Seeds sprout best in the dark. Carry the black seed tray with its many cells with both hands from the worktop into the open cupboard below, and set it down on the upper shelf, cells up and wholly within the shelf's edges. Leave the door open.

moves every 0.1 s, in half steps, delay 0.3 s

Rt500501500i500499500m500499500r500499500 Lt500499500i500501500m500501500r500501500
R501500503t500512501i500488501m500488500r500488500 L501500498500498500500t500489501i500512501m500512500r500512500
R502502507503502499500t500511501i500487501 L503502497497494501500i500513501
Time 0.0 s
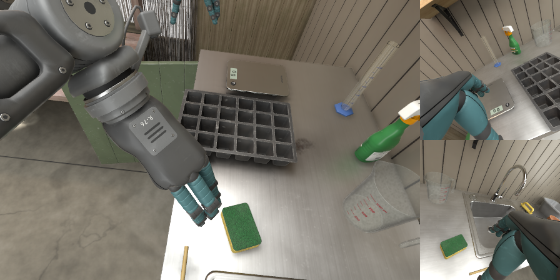C553 R495576290508599509574500433096t515488623i521606624m504606625r487607622e434530219 L494586416510599489401510500096t515512623i521394624m504394625r487393622e403596459

R503504516505506497500t500514501i500487501m500488500r500489500 L507504492495488503500t500485501i500513500m500512500r500512500
R507508523508510496500t500513500i500488500m500488500r500488500 L510506489492482504500t500487500i500512500m500512500r500512500
R510512533509512497500t500512500i500489500m500488500r500488500 L514508484490476505500t500487500i500512500m500512500r500512500
R511516542512514496500t500512500i500490500m500488500r500488500 L516510478486472504500t500488500i500512500m500512500r500512500
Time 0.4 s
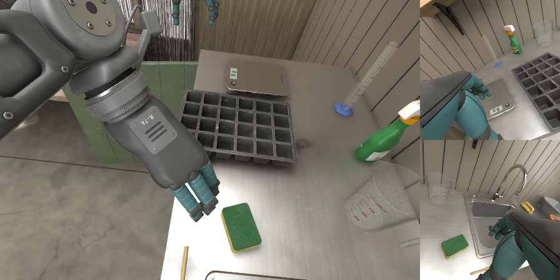C553 R495577292509599511573500431078t515500624i521592626m504594625r487595622e435530220 L495587415510599488401509495078t515500624i521408625m504406625r487405622e403595459

R512518546513516494500t500501500i500499500m500496500r500494500 L519514475484468503500t500490500i500505500m500511500r500511500
R511522548513516492500t500510499i500495499m500498499r500495500 L520516473484466503500t500497500i500505500m500505500r500505500
R511524548513516492500t500503500i500495500m500495500r500495500 L520518473484466503500t500498500m500504500r500504500
R513528549513516492500i500495500m500495500 L520520473484468503500t500498500m500501500
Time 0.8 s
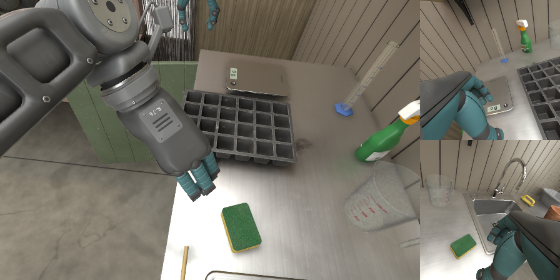C553 R498580300514598517566504425052t515513625i521580626m504581625r488581622e440532226 L498589411510598481403505475048t515485624i521422625m504421625r488420622e407593459

R513530549513516492500t500501500m500495500 L518524472484468503500t501488498i500506499m500504499
R511534548513516492500t501512498i500494499 L518526472483466501500t500496500i500503500m500502500
R511536548512516489500t502524495i500488498m500495499 L518528472484466499500t500502500i500499500m499500500
R511538548512516489500t500504500i500497500m500498500 L517528474484468497500m500499501
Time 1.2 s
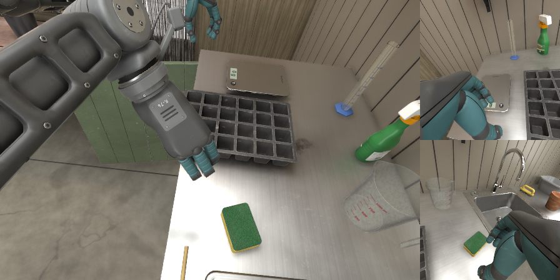C553 R501585311522594524557508418044t515517624i521576625m504576625r488576622e445534234 L502593404513595472412498453040t515480624i521426625m504425625r488424622e413595455

R509540547512516489500t499491502i500505501m500501501 L516530476484468497500m500499500
R510542546511516491500t499485503 L515532475484466497500t500501500
R509544541511516491500m500502500 L515536475485466495500
R510546539510516489500t500497500 L514536477485466495500
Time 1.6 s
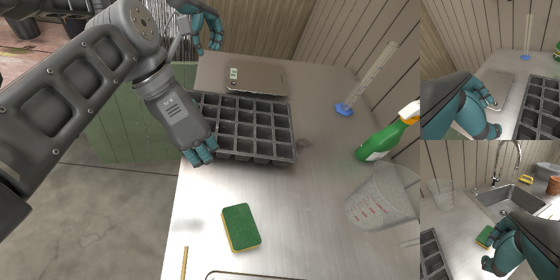C553 R503593321532590529547512413031t515527623i521571625m504574625r488576622e449539243 L506599399522591465426492433042t515482624i521425625m504425626r488424622e418601450

R508550539511516487500 L511538479485468493500
R506552538510516489500 L511540480485468493500
R506552534510516489500 L508542482488468492500
R506550527508514488500 L508540482488468492500
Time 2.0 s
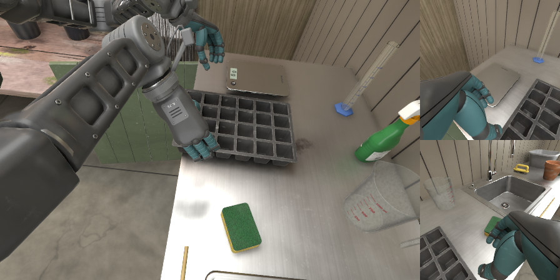C553 R506603330542585532538516409042t515518624i521575626m504575625r488576622e453545252 L510606394534586462444486418042t515482624i521425625m504425625r488424622e420608444

R504546520508512490500 L507536485490472492500
R503538518507510492500 L506530489492478493500
R503530511504508493500 L503522492493484496500
R501520509503506497500 L501516496495490496500
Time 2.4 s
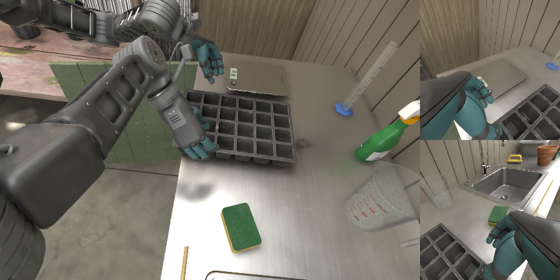C553 R507613336552579532529519406042t515518624i521575626m504576625r488576622e454551260 L512614390547580464462481409042t515482624i521425625m504425625r488424622e420615438

R501510504501504498500 L501508498499494497500
hold
R500502500
L500500500
